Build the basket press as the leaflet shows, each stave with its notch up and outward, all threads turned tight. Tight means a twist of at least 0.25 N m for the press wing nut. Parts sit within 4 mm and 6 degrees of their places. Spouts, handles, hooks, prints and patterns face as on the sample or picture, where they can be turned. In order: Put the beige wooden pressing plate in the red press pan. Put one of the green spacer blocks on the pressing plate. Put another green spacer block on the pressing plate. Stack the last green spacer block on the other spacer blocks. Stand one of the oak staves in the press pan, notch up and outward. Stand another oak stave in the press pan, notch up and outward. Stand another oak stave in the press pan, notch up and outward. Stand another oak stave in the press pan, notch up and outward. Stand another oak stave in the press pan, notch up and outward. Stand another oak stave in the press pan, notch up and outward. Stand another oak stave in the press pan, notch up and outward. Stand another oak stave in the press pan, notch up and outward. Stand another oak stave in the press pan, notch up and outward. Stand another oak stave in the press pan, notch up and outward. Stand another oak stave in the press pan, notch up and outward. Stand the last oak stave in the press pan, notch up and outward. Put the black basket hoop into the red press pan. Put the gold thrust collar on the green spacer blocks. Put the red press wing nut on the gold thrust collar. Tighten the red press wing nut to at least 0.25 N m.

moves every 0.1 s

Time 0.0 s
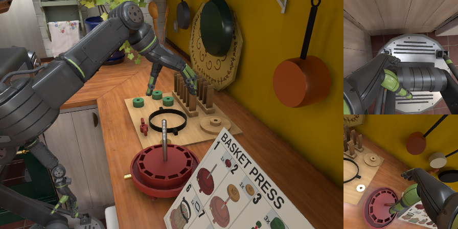C531 R497581416501600500598499521096t515488623i521606624m504606625r487607622l472604602e434559349 L360778467471566430438432461096t515512623i521394624m504394625r487393622l472395602e324663498

R499499501
hold
Re500498499 Le504498500
R500500501e500497498 Le509496501
Re500495497 Le513495500
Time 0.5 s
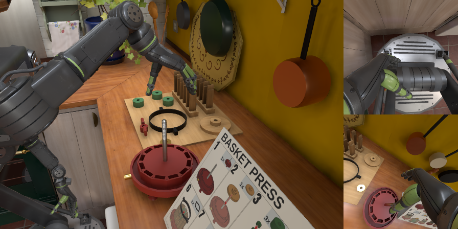C531 R497581416501600501598499521096t515488623i521606624m504606625r487607622l472604602e434558349 L361778466471566430438432461096t515512623i521394624m504394625r487393622l472395602e326662498

Re500494497 Le516494500
Re500493497 Le520493499
Re500493497 Le522493498
Re500493497 Le523493495
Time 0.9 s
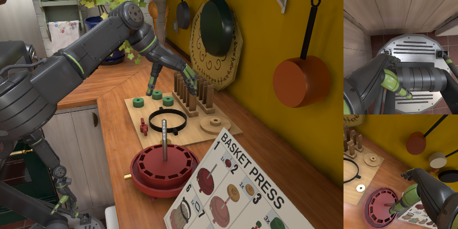C531 R497581416501600501598499521096t515488623i521606624m504606625r487607622l472604602e434555347 L361778467471566430438432461096t515512623i521394624m504394625r487393622l472395602e334659498

R499499501e500494497 Le523494494
Re500495498 L499499500e521495494
Le516496495
hold
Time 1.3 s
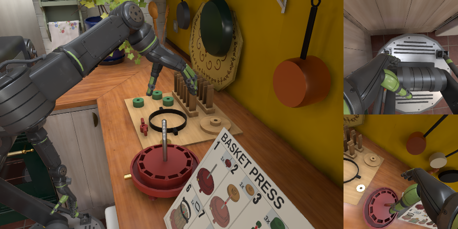C531 R497581416501600501598499521096t515488623i521606624m504606625r487607622l472604602e434553347 L360778467472566430438432461096t515512623i521394624m504394625r487393622l472395602e342657496

hold
hold
R498498501
hold
hold
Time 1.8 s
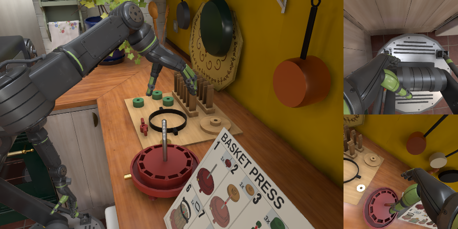C531 R497581416501600501598499521096t515488623i521606624m504606625r487607622l472604602e434553347 L361778467472566430438432461096t515512623i521394624m504394625r487393622l472395602e343657496

B496495500
B488485500
B478473500
B470463500
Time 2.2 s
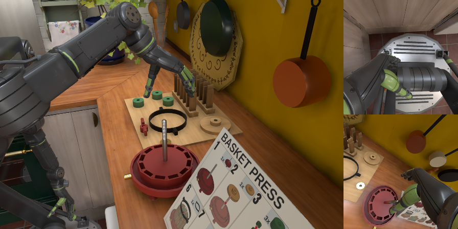C531 R495581414500600500598500521096t515488623i521606624m504606625r487607622l472604602e431553340 L359778463471565430438431461096t515512623i521394624m504394625r487393622l472395602e339657489

B465456500
B463453500
B463454501
B466457501
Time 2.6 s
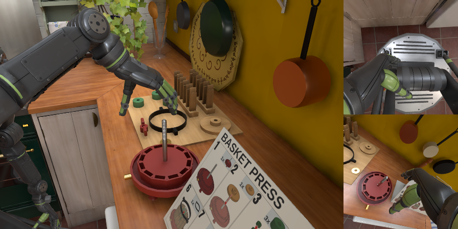C531 R482581386501600501598499521096t515488623i521606624m504606625r487607622l472604602e420553318 L346778437472566430438432461096t515512623i521394624m504394625r487393622l472395602e328657467

B471464500
B479473500
B488484500
hold
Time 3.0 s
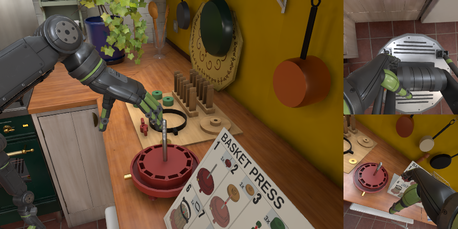C531 R474580372501600501598499521096t515488623i521606624m504606625r487607622l472604602e413553304 L339778423472566431438432460096t515512623i521394624m504394625r487393622l472395602e321657453

hold
hold
hold
hold
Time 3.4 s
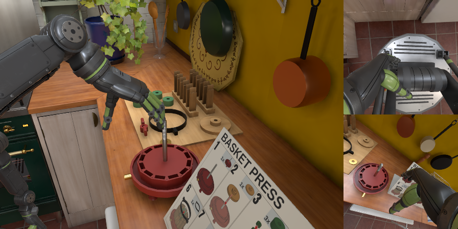C531 R476581375501600500598499521096t515488623i521606624m504606625r487607622l472604602e413553304 L339778424472566430438432461096t515512623i521394624m504394625r487393622l472395602e321657453

hold
hold
hold
hold
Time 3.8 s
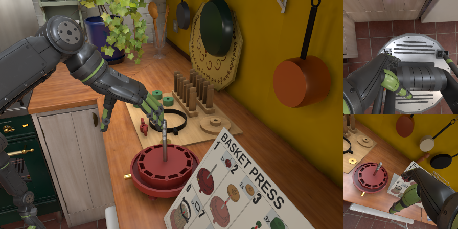C531 R475581373501600501598499521096t515488623i521606624m504606625r487607622l472604602e413553304 L339778424472566430438432461096t515512623i521394624m504394625r487393622l472395602e321657453

hold
Li499500500m500513500r500505501
Li497500500m500539491r500528499l501515506
Li495500500m501556468r501560478l505546502
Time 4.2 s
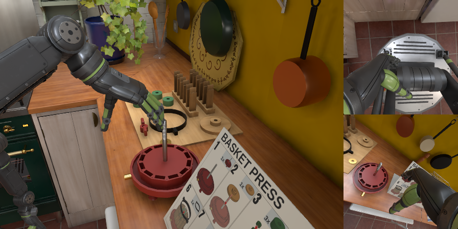C531 R475581373501600501598499521096t515488623i521606624m504606625r487607622l472604602e413553304 L339778424472566430438432461096t515512623i520394624m504403625r487397622l472396603e321657453

Li495500500m502545454r502557452l507563477
Lm502521461r504532448l506545454
Lr502506468l503517459
Lr500500489l500499481
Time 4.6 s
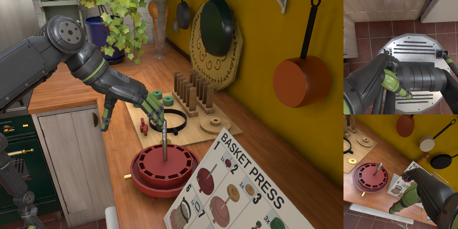C531 R475581373501600501598499521096t515488623i521606624m504606625r487607622l472604602e413553304 L339778424472566430438432461072t515512623i515395624m506456576r490460569l478462566e321657453

Ll501500497
Ll501500498
hold
hold
Ll500500499
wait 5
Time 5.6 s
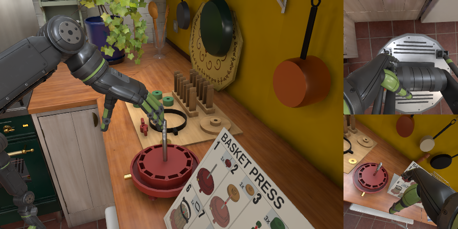C531 R475581373501600501598499521096t515488623i521606624m504606625r487607622l472604602e413553304 L339778424472566430438432461072t515512623i515394624m506456575r490460566l479461560e321657453

R497498499 L508492495497502495500t500495501i500510502
R495497497500499499500 L517484490494504491500t500488502i500518502
R493496494500498497500 L523475485492505488500t500486501i500516501
R492495492501496496500 L528467480490505486500t500488500i500511500
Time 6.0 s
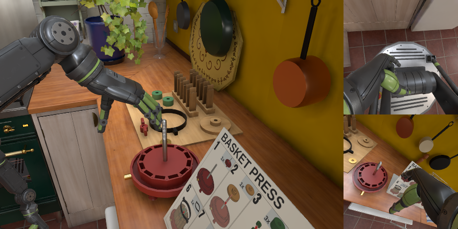C531 R474580372503600501597497522096t515488623i521606624m504606625r487607622l472604602e412553302 L346772420475564427429437468052t515501625i515411626m506456575r490460566l479461560e314656454

R490494490502494495500 L528462478489504486500t500490500i500504500
R488494488502492493500 L528460478489503487500t500497500i500504500
R486494487502491491500 L527458479489502489500t500485500i501517499m500500498r500499498l500499498
R486493486502491491500 L527457481488502490500t500497500i500504500m500500499r500500499l500500499
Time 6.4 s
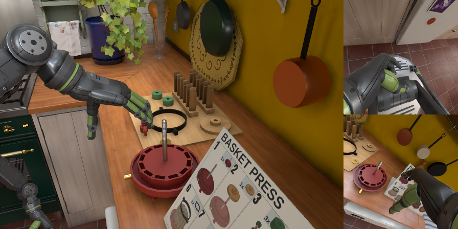C531 R470578366513599505594487533096t515488623i521606624m504606625r487607622l472604602e405557292 L358755410483557420416448481037t515491625i515420625m506456574r490460566l478461560e304653455

R486493486503491491500 L526456482488502490500t501481498i501515498m500500498r500500498l500500498e491497510
R486493486504490492500 L525455483488501491500t500504499i500491500m500500501r500500501l501500501e494497516
R487494487503491492500 L524454485488500492500t500506500e497497520
R488494488503492493500 L524454487488500492500e499498516
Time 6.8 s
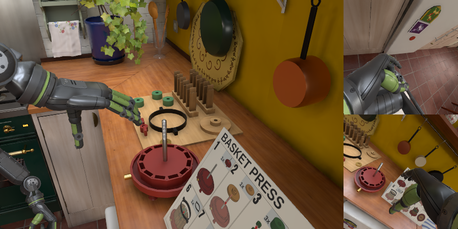C531 R465575359525596513585472545096t515488623i521606624m504606625r487607622l472604602e395563282 L371733402489543411409459491036t515488624i516418625m506456574r490460566l479461560e301652461

R490495490503493495500 L523453488488501493500
R492496491503495496500 L523451489488501494500
R494497494501497498500 L522451491488501494500
R496498496 L521451492488501494500e500500500
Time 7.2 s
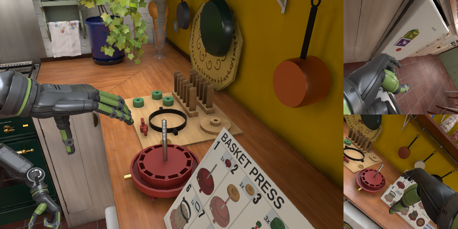C531 R462574355529594518580466550096t515488623i521606624m504606625r487607622l472604602e388567278 L381711398491529405405468499038t515490625i516416625m506456574r490460566l479461560e301651465

R498498499500500500500 L521451495489501495500e501500499
L521450496489501496500e503501502
L520450497488502496500
L519450498488502496500
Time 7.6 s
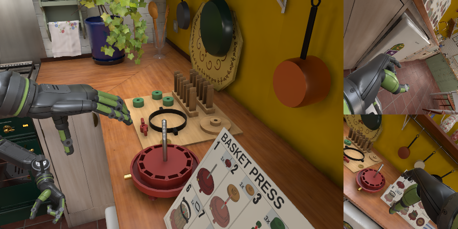C531 R462574355529594518580466549096t515488623i521606624m504606625r487607622l472604602e388567277 L389689396490514401403475506038t515490625i516416625m506456574r490460566l479461560e302652466

L518449500489503497500
L518449501489503497500
L517449502489504497500
L517449503490504498500
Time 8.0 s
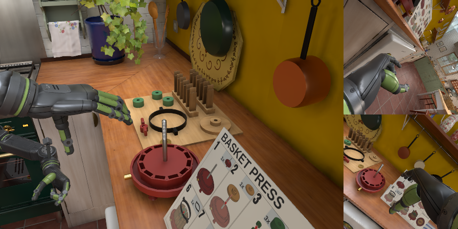C531 R462574355529594518580466549096t515488623i521606624m504606625r487607622l472604602e388567277 L396670396486501401403481513038t515490625i516416625m506456574r490460566l479461560e307653469

L518449504490505499500
L518448505491506499500
L518448506492506500500
L518448507493506501500
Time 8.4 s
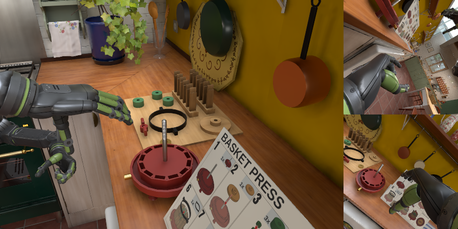C531 R462574355529594518580466549096t515488623i521606624m504606625r487607622l472604602e388567277 L404645399477488403404484525038t515490625i516416625m506456574r490460566l479461560e317654474

L520449508494507501500
L521450509496507501500
L524450509498507502500
L526451509500507503500
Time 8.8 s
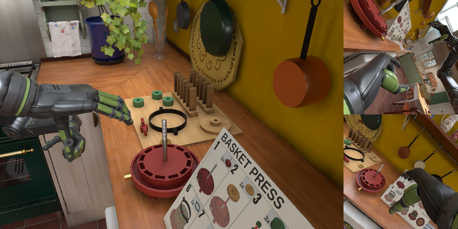C531 R462574355529594518580466549096t515488623i521606624m504606625r487607622l472604602e388567277 L414623403467483407408483536038t515490625i516416625m506456574r490460566l479461560e335653479

L529454508503505504500
L533456508505503504500
L536459509508501504500
L539462509510499504500
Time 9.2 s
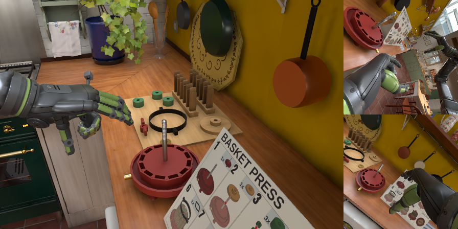C531 R462574355529594518580466549096t515488623i521606624m504606625r487607622l472604602e388567277 L429605407464490407411474537038t515490625i515416625m506456574r490460566l479461560e358644486

L543467510512496504500
L545472511514493503500
L545479512515491502500
L544484514516490501500
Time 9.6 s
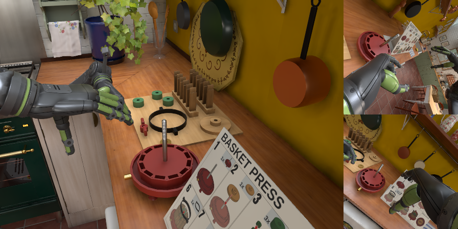C531 R462574355529594518580466549096t515488623i521606624m504606625r487607622l472604602e388567277 L449596412474508404410463521038t515490625i516416625m506456574r490460566l479461560e378628491

L541490516516489500500
L538494518516488500500
L535498521515488499500
L533501524515489498500
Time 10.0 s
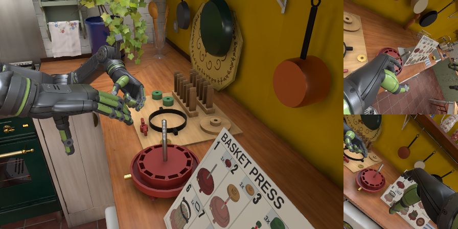C531 R462574355529594518580466549096t515488623i521606624m504606625r487607622l472604602e388567277 L464595419488528405408460500038t515490625i516416625m506456574r490460566l479461560e387614493

L531503526516489498500
L530504527516489498500
L528505529516489498500
L526505532516490498500
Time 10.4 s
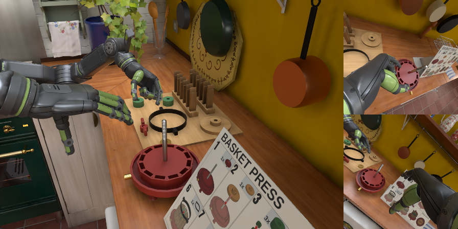C531 R462574355529594518580466549096t515488623i521606624m504606625r487607622l472604602e388567277 L478598432504549413410465476038t515490625i516416625m506456574r490460566l479461560e392605494

L523505534516490498500
L521506535516490498500
L519505537517490498500
L518504538517491498500
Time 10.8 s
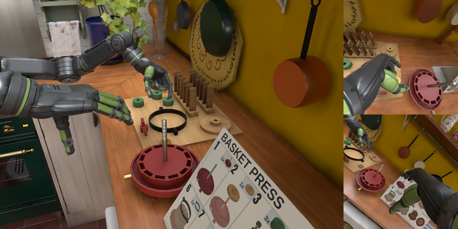C531 R462574355529594518580466549096t515488623i521606624m504606625r487607622l472604602e388567277 L489602450517571432415476454038t515490625i516416625m506456574r490460566l479461560e393597496

L516504540517491498500
L514503541517491499500
L512501543517491499500
L510500543517492498500
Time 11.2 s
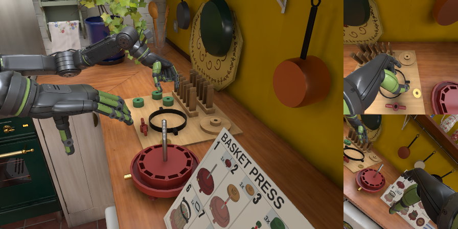C531 R462574355529594518580466549096t515488623i521606624m504606625r487607622l472604602e388567277 L495604469525585454422491439038t515490625i516416625m506456574r490460566l479461560e394591496

L507500537515493499500
L505499528511495499500
L502499516506497500500
hold
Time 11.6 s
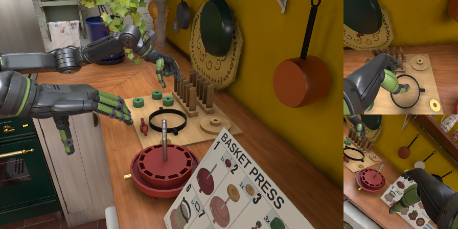C531 R462574355529594518580466549096t515488623i521606624m504606625r487607622l472604602e388567277 L497604480528590468425499433038t515490625i516416625m506456574r490460566l479461560e394588497

L498499500501500500500
hold
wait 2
R498498501
R497497502 L498498501
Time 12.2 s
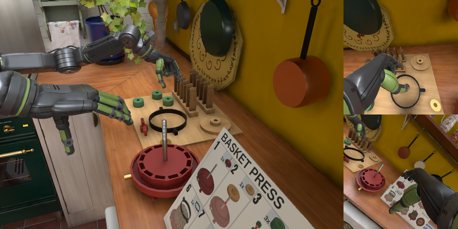C531 R462574355529594518580466549096t515488623i521606624m504606625r487607622l472604602e387567277 L497604480528591469425500433038t515490625i516416625m506456574r490460566l479461560e395588497

hold
hold
R499499501 L498499501
hold
B502501498
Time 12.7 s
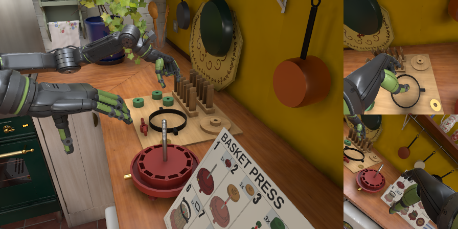C531 R462573355529594518580466549096t515488623i521606624m504606625r487607622l472604602e388567277 L497604480528591469425500433038t515490625i516416625m506456574r490460566l479461560e394588497

B510506492
B523513484
B535519476
L505504505499500500500 B543523471
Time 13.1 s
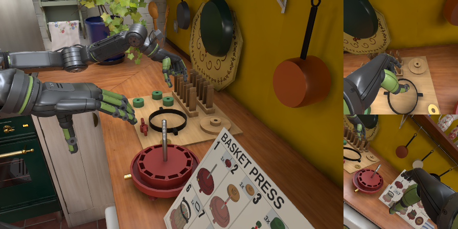C531 R465573355530594517582466546096t515488623i521606624m504606625r487607622l472604602e390567281 L506602478527591468423500437038t515490625i516416625m506456574r490460566l479461560e406588501

B547525467
B548525467
B544523469
B537520474
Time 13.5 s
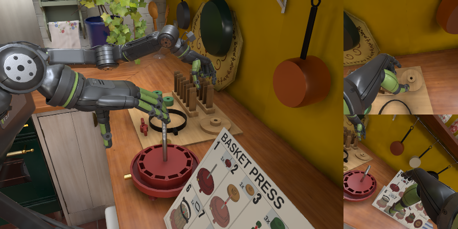C531 R481574358531594513586467538096t515488623i521606624m504606625r487607622l472604602e396567290 L533604476523591464417500444038t515490625i516416625m506456574r490460566l479461560e433589507

B527514480
B515508489
hold
hold
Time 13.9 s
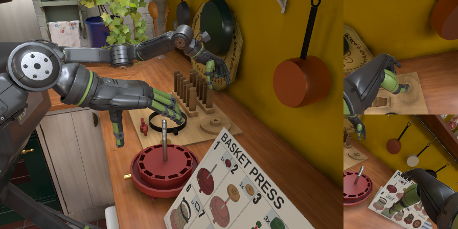C531 R486574358531594512588466534096t515488623i521606624m504606625r487607622l472604602e398567293 L542604474522591464415500448038t515490625i516416625m506456574r490460566l479461560e444589510

hold
hold
hold
hold
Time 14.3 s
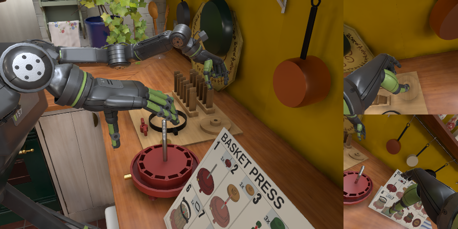C531 R484573357532594512588466534096t515488623i521606624m504606625r487607622l472604602e398567293 L541603473522591464415500448038t515490625i516416625m506456574r490460566l479461560e444589509

hold
hold
hold
hold
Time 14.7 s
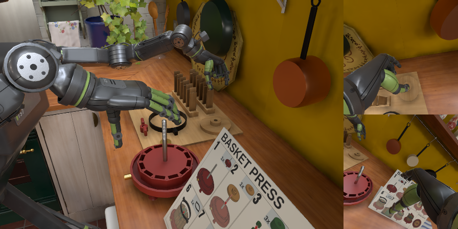C531 R485573357531594512588466535096t515488623i521606624m504606625r487607622l472604602e398567293 L541604474522591464415500448038t515490625i516416625m506456574r490460566l479461560e444589509

L499508501
L500519501
L500532502
L499542502
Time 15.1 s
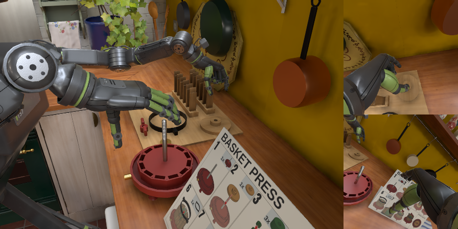C531 R485573357531594512588466534096t515488623i521606624m504606625r487607622l472604602e398567293 L542611474522591464415500448038t515490625i516416625m506456574r490460566l479461560e443593509

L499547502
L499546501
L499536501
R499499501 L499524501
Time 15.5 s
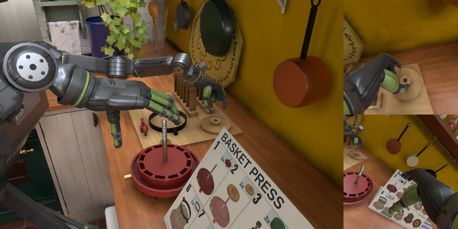C531 R485573357531594512588466535096t515488623i521606624m504606625r487607622l472604602e398567293 L542631474522591464415500448038t515490625i516416625m506456574r490460566l479461560e440603509

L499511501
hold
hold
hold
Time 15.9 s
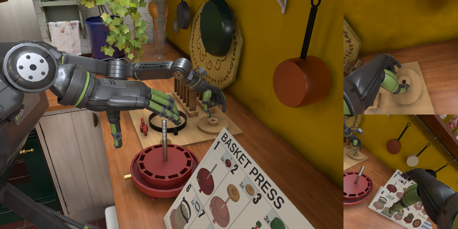C531 R485574357532594512588466534096t515488623i521606624m504606625r487607622l472604602e398567293 L542634474522591464415500448038t515490625i516416625m506456574r490460566l479461560e439604509

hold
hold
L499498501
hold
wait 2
